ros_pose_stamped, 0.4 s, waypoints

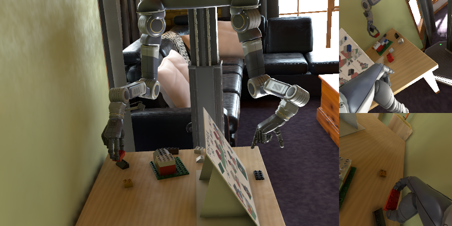R 503 -290 82, 0 0 -100, 100 -6 0, 57, tips 16 11 124, 24 83 125, 7 83 125, -10 43 56, -22 42 51. L 379 293 64, 0 0 -100, -15 99 0, 71, tips 15 12 123, 15 -104 124, 6 -43 74, -10 -40 66, -21 -39 60. Base. Camera 2012 260 777, -92 -20 -32, -19 98 -8
right_pose: {position: {x: 0.5028, y: -0.2902, z: 0.0822}, orientation: {x: 0.727, y: 0.687, z: -0.002, w: 0.001}}
right_gripper: {position: 0.0574}
right_thumb: {thumb_x: 0.0159, thumb_y: 0.0105, thumb_z: 0.1245}
right_index: {index_x: 0.0241, index_y: 0.0827, index_z: 0.1252}
right_middle: {middle_x: 0.0068, middle_y: 0.0831, middle_z: 0.1253}
right_ring: {ring_x: -0.0099, ring_y: 0.0430, ring_z: 0.0557}
right_little: {little_x: -0.0219, little_y: 0.0418, little_z: 0.0506}
left_pose: {position: {x: 0.3793, y: 0.2928, z: 0.0644}, orientation: {x: 0.074, y: -0.997, z: 0.000, w: 0.002}}
left_gripper: {position: 0.0707}
left_thumb: {thumb_x: 0.0147, thumb_y: 0.0121, thumb_z: 0.1227}
left_index: {index_x: 0.0149, index_y: -0.1041, index_z: 0.1242}
left_middle: {middle_x: 0.0060, middle_y: -0.0431, middle_z: 0.0737}
left_ring: {ring_x: -0.0100, ring_y: -0.0400, ring_z: 0.0656}
left_little: {little_x: -0.0215, little_y: -0.0393, little_z: 0.0597}
base: {forward: 0.0000, left: 0.0000, turn_left: 0.000}

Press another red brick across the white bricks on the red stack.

right_pose: {position: {x: 0.5029, y: -0.2902, z: 0.0821}, orientation: {x: 0.727, y: 0.687, z: -0.002, w: 0.001}}
right_gripper: {position: 0.0428}
right_thumb: {thumb_x: 0.0187, thumb_y: 0.0456, thumb_z: 0.1164}
right_index: {index_x: 0.0227, index_y: 0.0631, index_z: 0.1222}
right_middle: {middle_x: 0.0061, middle_y: 0.0655, middle_z: 0.1213}
right_ring: {ring_x: -0.0100, ring_y: 0.0433, ring_z: 0.0556}
right_little: {little_x: -0.0212, little_y: 0.0409, little_z: 0.0513}
left_pose: {position: {x: 0.3794, y: 0.2928, z: 0.0643}, orientation: {x: 0.074, y: -0.997, z: 0.000, w: 0.001}}
left_gripper: {position: 0.0705}
left_thumb: {thumb_x: 0.0147, thumb_y: 0.0117, thumb_z: 0.1230}
left_index: {index_x: 0.0150, index_y: -0.1050, index_z: 0.1239}
left_middle: {middle_x: 0.0060, middle_y: -0.0432, middle_z: 0.0738}
left_ring: {ring_x: -0.0100, ring_y: -0.0401, ring_z: 0.0657}
left_little: {little_x: -0.0212, little_y: -0.0392, little_z: 0.0597}
base: {forward: -0.0054, left: 0.0086, turn_left: -0.043}
